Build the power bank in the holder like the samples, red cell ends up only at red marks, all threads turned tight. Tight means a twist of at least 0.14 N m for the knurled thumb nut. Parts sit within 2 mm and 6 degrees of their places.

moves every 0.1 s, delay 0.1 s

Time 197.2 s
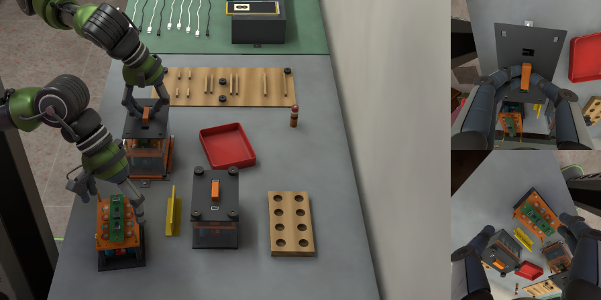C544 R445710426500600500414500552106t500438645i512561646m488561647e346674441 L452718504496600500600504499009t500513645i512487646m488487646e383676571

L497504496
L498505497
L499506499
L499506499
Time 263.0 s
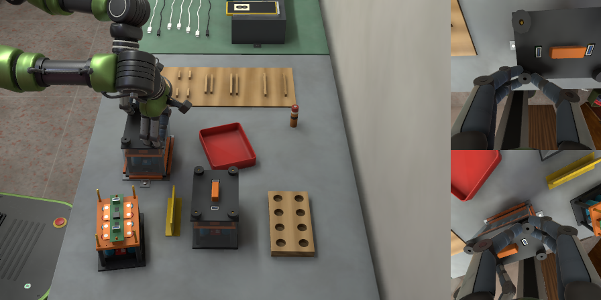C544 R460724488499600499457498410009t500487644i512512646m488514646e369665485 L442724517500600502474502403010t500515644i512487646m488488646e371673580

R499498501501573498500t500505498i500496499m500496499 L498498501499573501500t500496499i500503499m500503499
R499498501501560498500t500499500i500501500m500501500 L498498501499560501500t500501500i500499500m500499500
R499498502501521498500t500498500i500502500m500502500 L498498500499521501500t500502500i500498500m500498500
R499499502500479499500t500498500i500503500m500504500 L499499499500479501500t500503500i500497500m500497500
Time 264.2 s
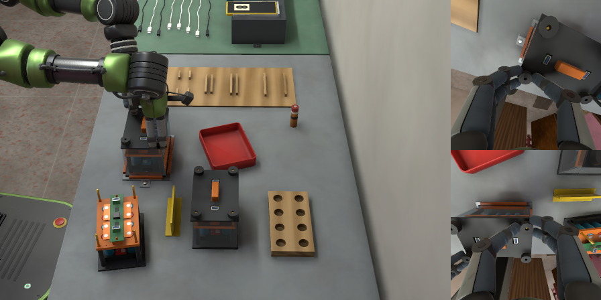C544 R460724488501600498518498402015t500483646i512514647m488515646e375660484 L442724517499600502535502406015t500518645i512486647m488486646e366675581

R498497502501489501500t500510496i500494498m500495498 L499498499498490499500t500488495i500509496m500508496
R499498502500528500500t500517492i500487495m500489495 L498499499499528499500t500481491i500515493m500514493
R500499501500558500500t500518492i500485494m500486494 L498499499500557500500t500480490i500516492m500515493
R500498500500572500500t500512495i500489496m500489496 L498498500500571500500t500483492i500514494m500513495
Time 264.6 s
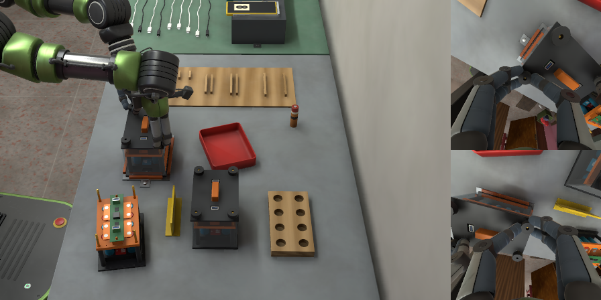C544 R460724488500600499527499404010t500486645i512512646m488514646e381655483 L442724517499600501543501410010t500515644i512488646m488488645e363676582

R500498500501577499500t500515493i500488495m500488495 L498498500499576500500t500487495i500511496m500510497
R499498500501579499500t500517492i500487494m500486494 L498497500498578501500t500485494i500512496m500511496
R499498500501579499500t500519490i500485493m500485493 L498497500498579501500t500483493i500514495m500513495
R500498501501577498500t500514493i500489495m500488495 L498497501498577502500t500486494i500511496m500511496
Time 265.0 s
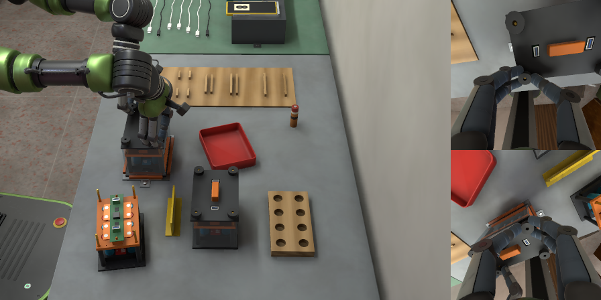C544 R460724488499600499448498415010t500486644i512512646m488514646e367666485 L442724517501600502464502407010t500515644i512488646m488488645e372672579

R500497501501567498500t500505498i500496499m500496499 L498497501498567502500t500495499i500504499m500504499
R500497501501550497500t500499500i500501500m500501500 L498497500499550502500t500501500i500499500m500499500
R499497502500511498500t500498500i500502500m500503500 L498498500499511501500t500502500i500498500m500498500
R499498502500472499500t500497500i500503500m500503500 L498498500500473500500t500503499i500497499m500497499
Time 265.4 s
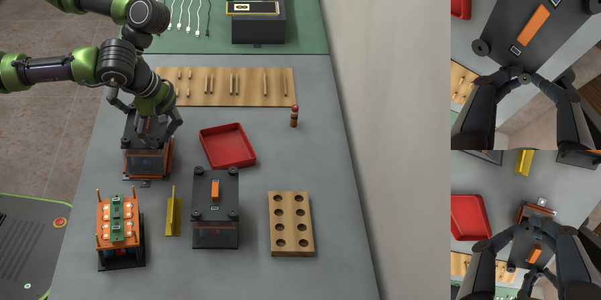C544 R460724487499600500406499466013t500485644i512513646m488515646e358671489 L442724517500600500414500450013t500516644i512486647m488486646e382665573

R498498502500443500500t500496500i500504500m500504500 L499499500500444500500i500497499m500498499
R499499502500429499500t500495501i500506500m500504500 L499499500500429500500t500502500
R499498502501423499500t500495501 L499499500499424501500t500500501
R499498502501422499500t500502501i500496500m500496500 L499499500499422500500t500500502i500502501m500502501
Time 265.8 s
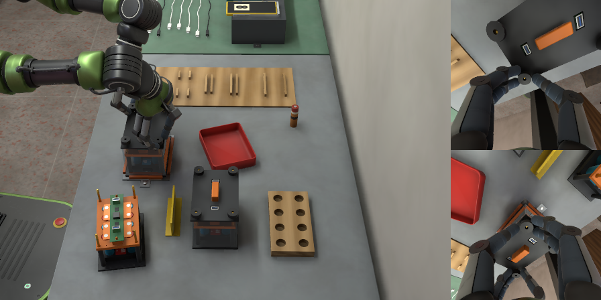C544 R460724488499600499431498428020t500481645i512517646m488519646e362669486 L442724517501600501444501417018t500519644i512484646m488483645e377669576

R499498501501421499500i500496500m500496500 L499499500499422500500t500493501
R499498501502423500500t500505500 L499498500499424499500t500497501i500503501m500502501
R499497501502433500500t500505500i500495500m500496500 L500498500498434499500t500501500i500504500m500504500
R498497502502450501500t500501500m500496500 L500499500498451498500t500499500i500501500m500500501
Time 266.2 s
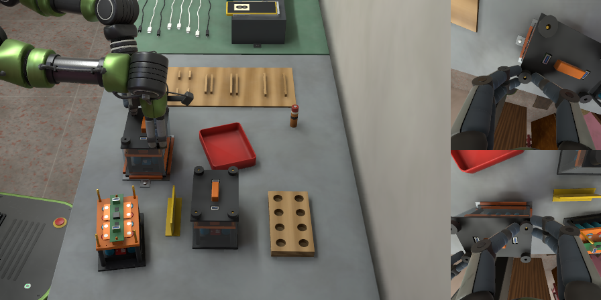C544 R460724487501600499518499402017t500482646i512515646m488516646e375660484 L442724517499600502535502406015t500517646i512485647m488485646e366675581

R498498502501489501500i500496500 L499499500499489499500t500490496i500506498m500505498
R499498502500529500500t500505498i500498499m500498499 L498499499500528499500t500482493i500512495m500512495
R499499501500558500500t500514494i500492496m500491496 L497499499500557500500t500481492i500514494m500515494
R499498501500572500500t500519491i500489494m500487494 L498499499499571500500t500485494i500512495m500511496
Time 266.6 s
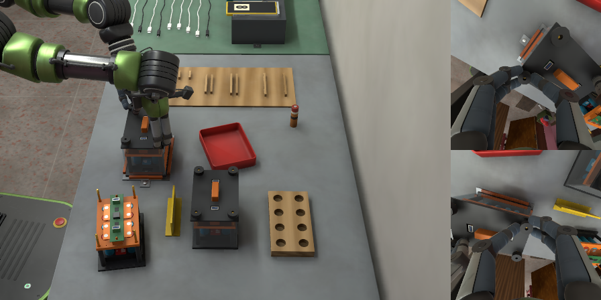C544 R460724488500600499527499404013t500483646i512512646m488515647e381655483 L442724517500600501543501410010t500514645i512487646m488487646e363676582

R499498501501577499500t500515494i500492497m500490496 L498498500498576500500i500512495m500511495
R500498501501578499500t500516493i500490496m500488495 L498498500498578501500t500483492i500513494m500512495
R500497500501579499500t500518492i500488495m500486494 L498498501498579501500t500481491i500515494m500514494
R500497500501577498500t500514494i500490496m500489496 L498498501499577501500t500485493i500512495m500511495
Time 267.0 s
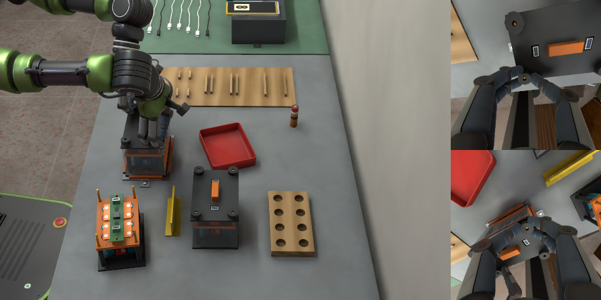C544 R460724488499600499448498415010t500485644i512511646m488514646e367666485 L442724517501600502464502407010t500514645i512488646m488487646e372672579

R500497501501567498500t500505498i500497499m500496499 L498498501499567501500t500495498i500504499m500504499
R500497501500550497500t500499500i500501500m500501500 L498497501499550501500t500501500i500499500m500499500
R499497502500511498500t500498500i500502500m500502500 L498498500499511501500t500503500i500498500m500498500
R499498502500472499500t500497500i500503500m500503500 L499498500500472501500t500503500i500497500m500497500
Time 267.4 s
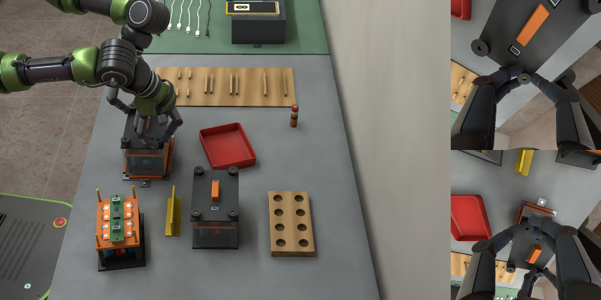C544 R460724487499600500407499462012t500485645i512512646m488515646e358671489 L442724517501600500415501447011t500515645i512487646m488486646e382665573

R499498502500443499500t500496500i500504500m500504500 L499499500501443500500t500504500i500496500m500497500
R499498502500429499500 L499499500500429500500t500505501i500494500m500496500
R499498502501423499500 L499499500499424500500i500494500m500496500
R499498502501421499500t500503500i500497500m500496500 L500499500499422500500t500497500i500504500m500504500
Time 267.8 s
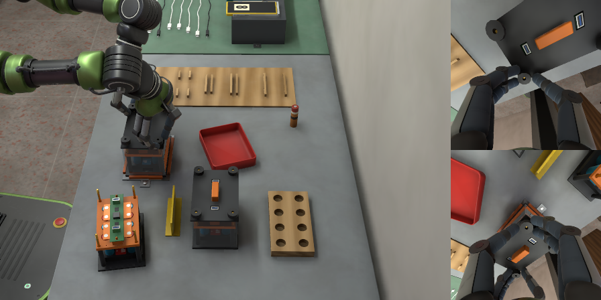C544 R460724488499600499430498428020t500481645i512516646m488518646e362669487 L442724517501600502444502417020t500519645i512482646m488482646e377669576

R499498502502421499500 L500499500499422500500i500504500m500504500
R499498501502423500500 L500499500499424499500t500495500
R499498501502433500500t500503500i500496500m500495500 L499498499498434499500t500498500i500505500m500505500
R498497502501446501500t500499500i500499500m500499500 L500498499498447498500t500501500m500505500
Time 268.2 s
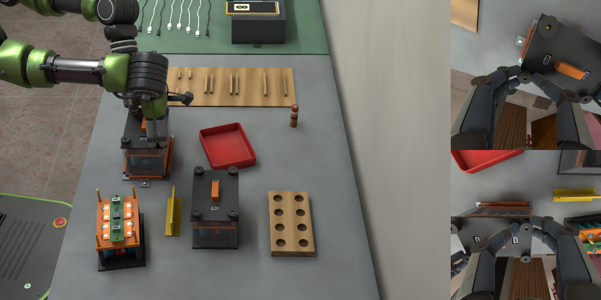C544 R460724488501600499508499400016t500482645i512515646m488515646e375660483 L442724517499600502525502403016t500517645i512484646m488484646e366675581

R497497502501466501500t500508497i500495498m500494498 L500498499498466498500t500502500i500505500
Rt500515493i500489495m500489495 L499499499499482499500t500492497i500504498m500505498
Rt500520491i500484493m500484493 Lt500483493i500511495m500511495
R499498501500497500500m500484493 Lt500477489i500515492m500516492
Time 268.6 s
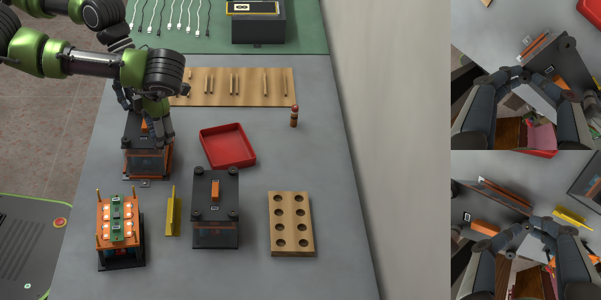C544 R460724488500600500552500415011t500485644i512514646m488514646e384652484 L442724517500600500566500425014t500517645i512486647m488486647e361676582

Ri500483493m500484493 Lt500483492i500514493m500514493
Rt500511496i500487495m500488495 Lt500488495i500511495m500511495
Ri500488495m500489495
Rt500511496 Li500511496
Rt500512495m500488495
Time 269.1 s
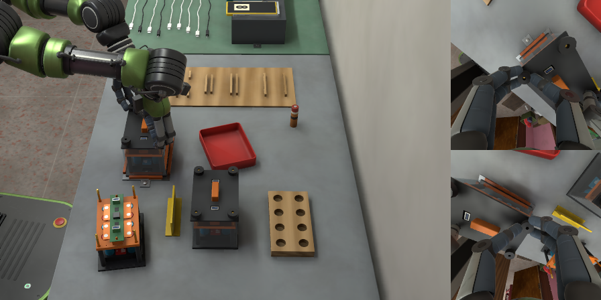C544 R460724488500600500555500416010t500486644i512513646m488513646e384651484 L442724517500600500567500426010t500514644i512486646m488487646e361676582

R499498501500513500500m500489496 L498498501500513500500
R499498501500536500500 L498498501500535500500
R500498501500557499500 L498498501500556500500
R500498501500571499500 L498498500500570500500t500487495
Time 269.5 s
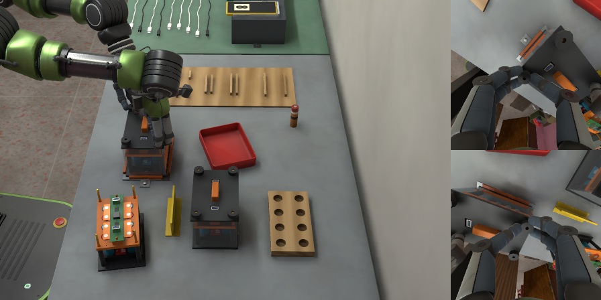C544 R460724488500600500537500407010t500485644i512512646m488513646e382653483 L442724517499600501552501414010t500514644i512487646m488487646e362676582

R500498501500576499500t500514494i500488495m500488495 L498498500499576500500t500484493i500512495m500513495
R500498500501578499500t500516493i500486494m500486494 L498498500498578500500t500482492i500514494m500514494
R500498500501579499500t500518491i500485493m500485493 L498498501498579501500t500481491i500515494m500515494
R499498500501579499500 L498498501498579501500
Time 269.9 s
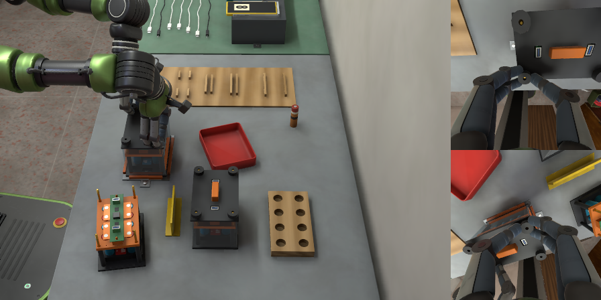C544 R460724488499600499458498409010t500485644i512512646m488513646e369665485 L442724517501600502474502403010t500514644i512487646m488488646e371673580

R499498501501573498500t500509496i500492497m500492497 L498498501499573502500t500490496i500508497m500507497
R500497501501561498500t500500501i500500501m500500501 L498498501499561502500t500501500i500499500m500501500
R500497501501531498500t500498500i500502500m500502500 L498498501500531502500t500502500i500498500m500499500
R499498502500490499500t500497500i500503500m500503500 L499498500500491501500t500503500i500497500m500498500
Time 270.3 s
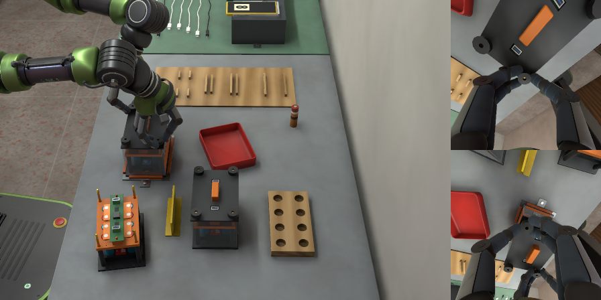C544 R460724487499600500409499458011t500485644i512512646m488513646e358671488 L442724517501600500419501442011t500515644i512487646m488487646e382666573

R499499502500455500500t500496500i500503499m500503499 L499499500500456500500t500503500i500497500m500497500
R498499502500434500500t500497500i500503499 L499499500500435500500t500503500m500497499
R499499502501425499500m500503500 L499499500500426500500i500498500
R499498502501422499500i500503500m500503500 L499499500499423500500t500501500
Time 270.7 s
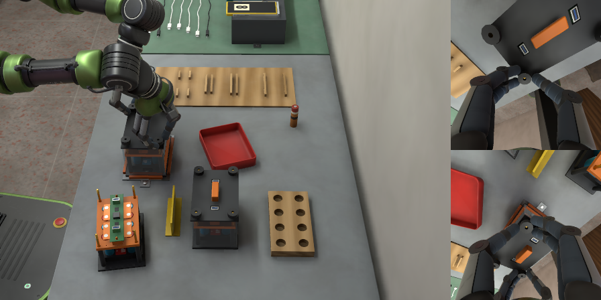C544 R460724488499600499430498428019t500481644i512516646m488517646e361670487 L442724517500600501444501417019t500519644i512483646m488483646e379668575

R499498502502421499500t500506501i500497501m500496500 L499499500499422500500t500498501i500504500m500503500
R499498501501421500500t500507501i500497501m500496500 L499499500499422499500t500493501m500503501
R498497501502427500500t500502501 L500498500499428499500t500498501
R498497501502439501500t500497500i500495500m500496500 L500498500498440498500t500502501i500504501m500503501
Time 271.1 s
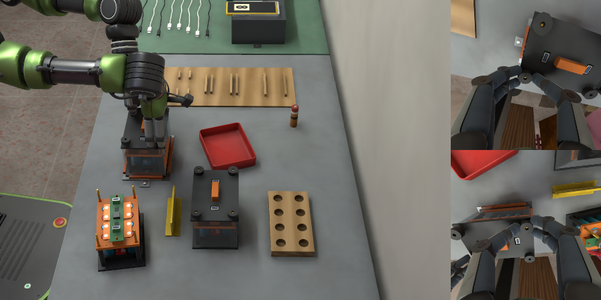C544 R460724488501600499509499400015t500483646i512515647m488515646e374661484 L442724517499600502526502403015t500517645i512485646m488484646e367674581

R498498501501469501500t500505498i500497499m500497499 L500499499498470499500t500499499i500499500m500499500
R499498502501510500500t500514494i500491496m500492497 L498499499499510499500t500490496i500505498m500505498
R499499502500545500500t500522491i500486494m500486494 L498499499500544500500t500482493i500511495m500512495
R499498501500566500500t500518492 L497499500500565500500t500481492i500514494m500514494
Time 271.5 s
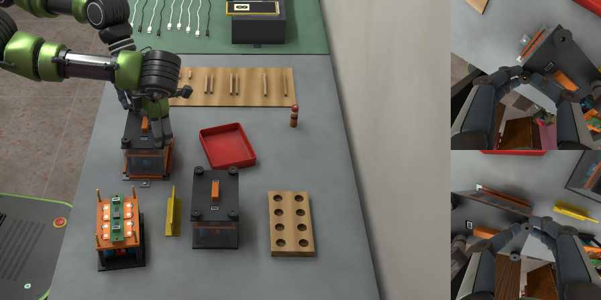C544 R460724488500600500540500408012t500484645i512513646m488514646e382654483 L442724517499600500555501416014t500516645i512486646m488485646e363676582

R499498500500575500500t500513495i500490496m500489496 L497498500499574500500t500485494i500512496m500510496
R500498500501578499500t500515494i500489496m500488495 L497498500498578500500t500483492i500512495m500511495
R500498500501579499500t500517492i500487494m500486494 L498498500498579501500t500481491i500514494m500512495
R500498500501579498500t500519491i500486494m500485493 L498498501498580501500t500480490m500513494
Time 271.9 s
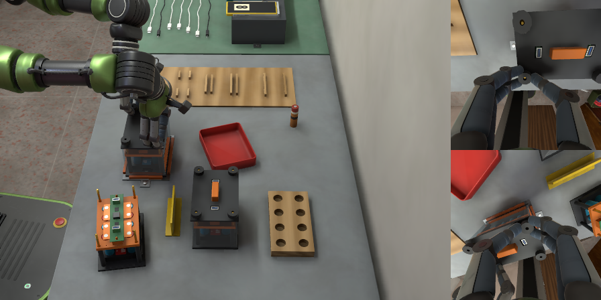C544 R460724488499600499458498409010t500486644i512512646m488513646e369665485 L442724517501600502475502403010t500515644i512488646m488488646e371673580

R500498500501573498500t500510496i500493497m500492497 L498498501499573502500t500490496i500507497m500507497
R500497501500561498500t500499500i500500501m500501500 L498497501499562502500t500501500i500500501m500501500
R500497501500532498500t500498500i500502500m500502500 L498497500499532502500t500502500i500498500m500499500
R499498502500491498500t500497500i500503500m500503500 L498498500499491501500t500503500i500497500m500497500
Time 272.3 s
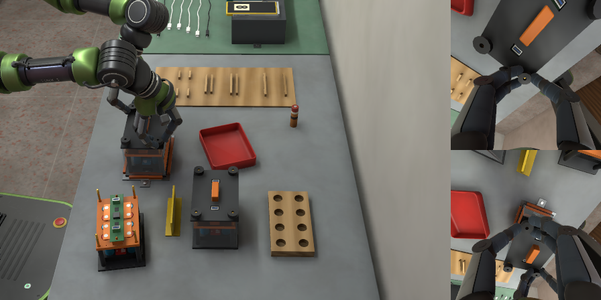C544 R460724487499600500407499463012t500484645i512513646m488514646e358671488 L442724517501600501415501447012t500516644i512487646m488487646e381666573

R499498502500456499500t500497500i500504499m500503500 L499499500500456501500t500504500i500497499m500497499
R498499502500434499500t500496500m500504500 L499499500500435500500i500497499m500497499
R499498502500425499500i500503500m500503500 L499499500500426500500t500502500i500497500
R499498501501422499500t500499500i500503500 L499499500499423500500
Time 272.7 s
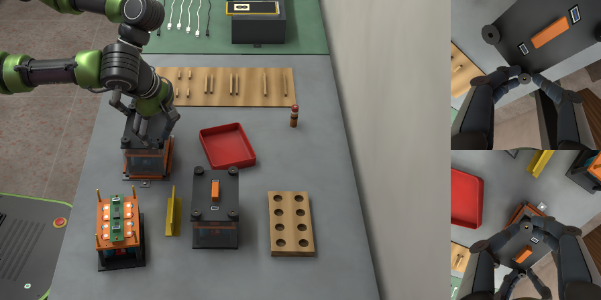C544 R460724488499600499431499428020t500481645i512517646m488518646e361670487 L442724517500600501444501417019t500520645i512483646m488483645e379668575

R500498501501421500500t500503501i500497501m500496501 L499498500499422500500t500497501i500503501m500502501
R499498501502421500500i500497501 L499498500498422499500t500492501i500503501
R499498501502428500500t500504501 L500498499498428499500t500497501i500504501
R498497502502439501500t500499500i500495500m500494500 L500498499498440498500t500502500i500505500m500504500
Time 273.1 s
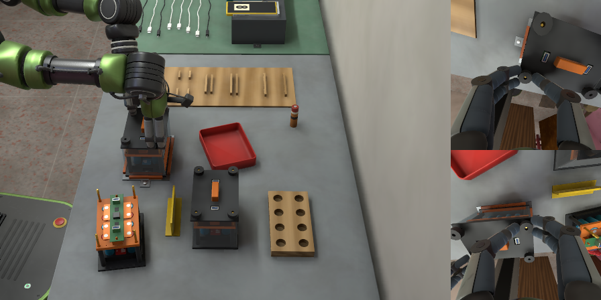C544 R460724487500600499509498400017t500482646i512516647m488516647e374661484 L442724517499600502526502403016t500517646i512484647m488484646e367674581

R498497502501469501500t500503499i500498499m500497499 L500499500499470499500i500501500
R499498502501510500500t500511495i500493497m500492496 L498499500499510499500m500504501
R499498502500545500500t500517493i500490495m500488494 L498499499500545500500t500493498i500504498m500502499
R499499501500566500500t500514494 L498499499500565500500t500484495i500511496m500508497
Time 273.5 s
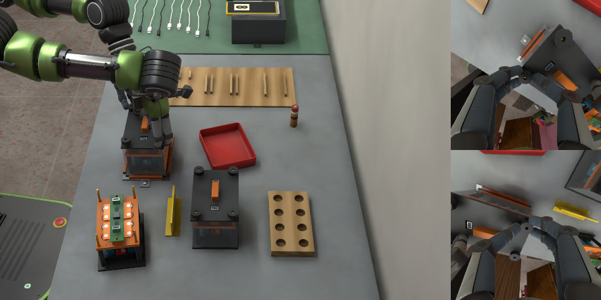C544 R460724488500600500534500406012t500485645i512513646m488514647e382654483 L442724517499600501550501413016t500519645i512486647m488486647e362676582

R499498501500575500500i500490496m500488495 L498499499499574500500t500478490i500517493m500513493
R500497500501578499500t500514494m500487495 L498498499498577500500t500479490i500518492m500514493
R500497500501579499500t500516493i500488496m500486494 L498498500498579501500
R500497500501579498500t500518492i500487495m500484493 L498498500498579501500i500518492m500513494
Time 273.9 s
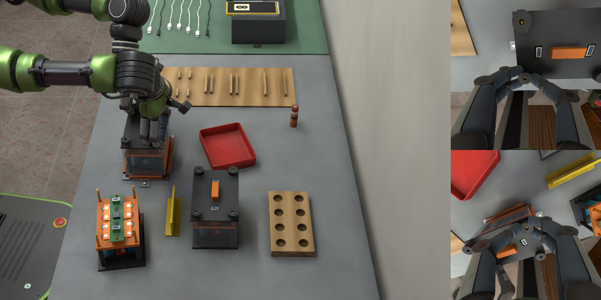C544 R460724488499600499457498410010t500485644i512512645m488513646e369665485 L442724517501600502474502403009t500514644i512487646m488489645e371673580

R500497501501572498500t500509496i500493497m500492497 L498497500498573502500t500490496i500509496m500507497
R500497501500561497500t500499500i500501500m500501500 L498497500499561502500t500501500i500500501m500501500
R500497501500531498500t500498500i500502500m500502500 L498497500499531501500t500502500i500498500m500499500
R499498502500490498500t500497500i500503500m500503500 L499498499500490501500t500503500i500497500m500498500
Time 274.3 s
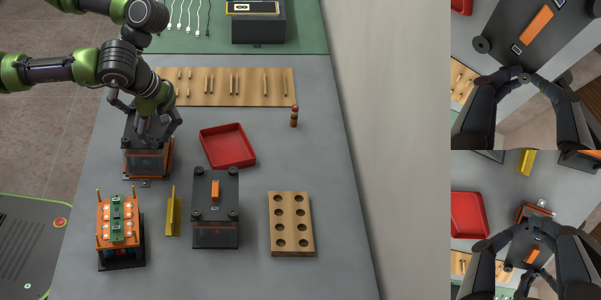C544 R460724487499600500407499463012t500484644i512513646m488514647e358671488 L442724517501600500415501447012t500516644i512486647m488487646e382666573

R499498502500455499500t500497500i500503500m500503500 L499499499500456500500t500503500i500497500m500497500
R498499502500434499500t500497500i500503500m500503500 L500499500500435500500t500503500i500497500m500497500
R499498502500425499500 L500499500500426500500t500501500m500498499
R499498501501422499500 L499499500499423500500
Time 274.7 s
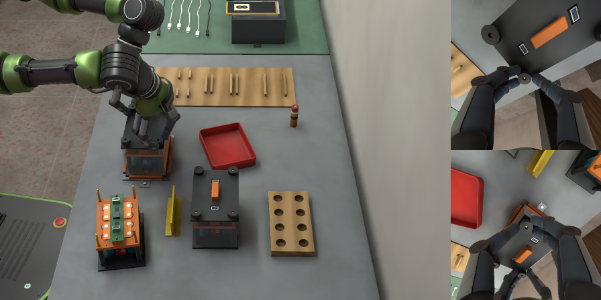C544 R460724488499600499431499428019t500481645i512516646m488517647e361670487 L442724517501600501444501417019t500519644i512483647m488483646e378668575

R500498501501421500500t500503501i500497501m500495500 L499499500499422500500t500498501i500505500m500503501
R499498501501421500500t500503501m500495500 L499498500499422499500m500502501
R499497502502428500500t500503501i500496501m500495500 L500498500498428499500t500497501
R498497502502439501500t500501500i500499500m500499500 L500498500498440498500t500502500i500501499m500504500
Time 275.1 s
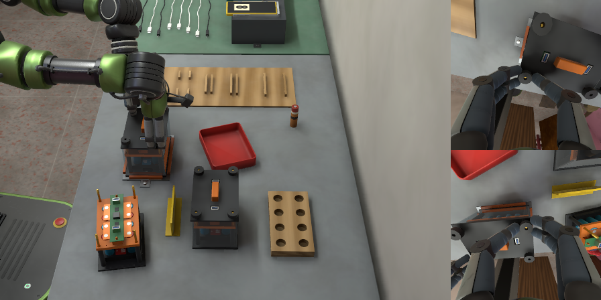C544 R460724487500600498509498400016t500482646i512515647m488515647e374661484 L442724517499600502525502403016t500518645i512485647m488485646e367674581

R497497502502456501500t500508497i500494498m500495498 L500498499498457498500t500496498i500504498m500503499
R498498502501474501500t500516493i500489495m500489495 L499499499499475499500t500488495i500509496m500509497
Rt500520490i500484493m500484493 Lt500480491i500515494m500514494
R499498501t500512494i500488495m500488495 Lt500481491i500517493m500516493
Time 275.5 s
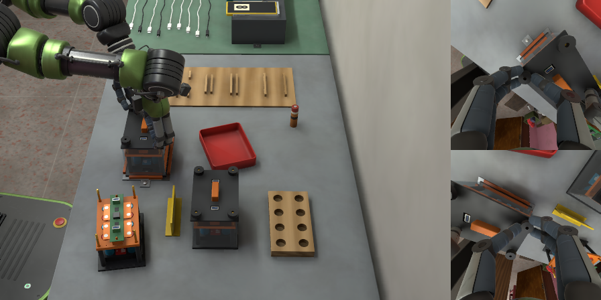C544 R460724488500600500551500414012t500485645i512513647m488514646e384652484 L442724517500600500564500423012t500516644i512487646m488486646e362676582

Rt500511495i500490495 Lm500516493
Rt500510496 Lt500483492i500517493m500516493
Ri500490496 L499498500
hold
L499498500
R498497500
R498496500
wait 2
R498497501t500512495i500489496
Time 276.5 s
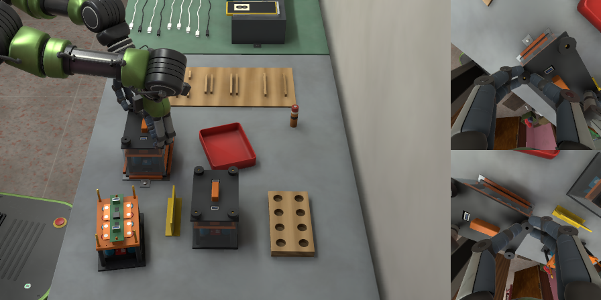C544 R460724488500600500554500416011t500485644i512513646m488513646e384651484 L442724517500600500567501426009t500514643i512488646m488487646e361676582

Rt500514494i500488495m500487495
Rt500516492i500486493m500485493
R498497501500504499500t500517492i500485493m500484493 L499498500500503500500
R499497501500524499500 L498498500500523500500
R499497501500547499500t500514494i500488495m500486494 L498498500500546500500
R500497501500565500500t500510496i500491496m500489495 L498498500499565500500
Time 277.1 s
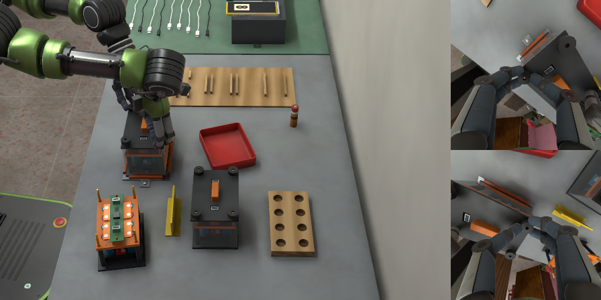C544 R460724488500600500552500415010t500486644i512512646m488513646e383653484 L442724517499600501565501424009t500514643i512488646m488487646e362676582

R499497500500574500500t500512495i500490496 L498498500499574500500
R499497500501577500500t500511496i500491497 L498498500498577500500
R499497500501579499500t500514494i500490496m500488495 L498498500498578501500
R500497501501579499500t500516493i500488495m500487494 L498498501498579501500
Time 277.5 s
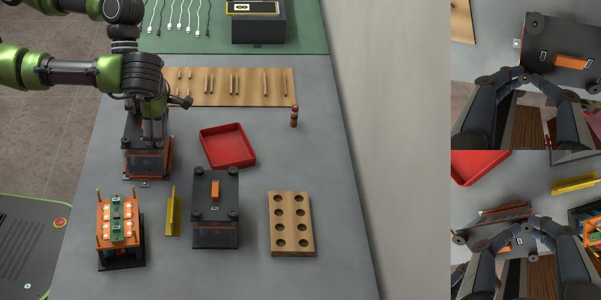C544 R460724487499600499477498403010t500485644i512512646m488512646e370664484 L442724517500600502495502400009t500515644i512489646m488488646e369673580

R500497501501577498500t500513494i500491496m500489495 L497498501498577501500t500487495i500513495m500511496
R500496501501567498500t500504499i500497499m500496499 L497498501499567501500t500496499i500504499m500504499
R500496501500549498500t500499500i500501500m500501500 L497498501499549502500t500501500i500499500m500499500
R500497501500510498500t500497500i500502500m500502500 L498498500500511501500t500502500i500498500m500498500
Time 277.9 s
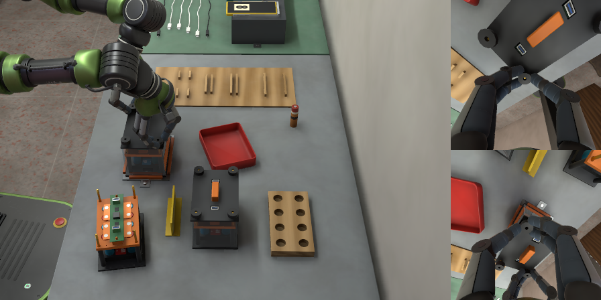C544 R460724487498600500418498443010t500485644i512512646m488512646e359671488 L442724517501600501429501430009t500515644i512488646m488487646e380666574

R499497501500471499500t500496500i500503500m500503500 L499499500500472501500t500503499i500497499m500497499
R498498501500443499500t500496500i500503499m500503499 L499499500501443500500t500503499i500497499m500497499
R498499502500429500500t500498500 L499499500500429500500t500503500
R499499502501423499500 L499499501500424500500t500501500
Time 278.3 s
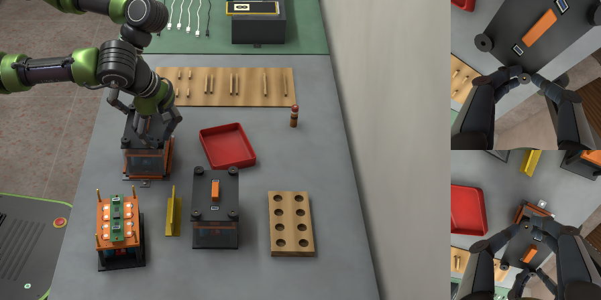C544 R460723487499600500418499443018t500481644i512515646m488516646e359671487 L442724517501600501429501430016t500518643i512485646m488483646e380667574

R499498502501421499500t500502501i500497501m500497501 L499499501499422500500t500500502i500502501m500502501
R499498502501421499500t500508501i500497501m500497501 L500499500499422500500t500493502
R499498502502423500500t500503501 L499499500498424499500i500503501m500503501
R498498501502433501500t500499500i500496500m500496500 L499498499498434498500t500502500i500504500m500505500
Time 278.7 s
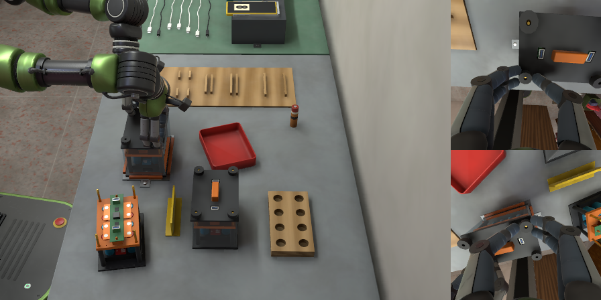C544 R460723487500600499477499403018t500481645i512516646m488516646e371663484 L442724517499600502494502400018t500519644i512484646m488483646e369674581

R497498501501450501500t500507497i500494498m500494498 L500499500499451498500t500499500i500501500m500501500
R498498501501489500500t500516492i500489495m500489495 L499499500499489499500t500491496i500506498m500506498
R499498502500529500500t500519491i500487494m500488494 L498499499500528500500t500482493i500512495m500511495
R500498501500558500500i500487494 L497499500500557500500t500478489i500516492m500516492
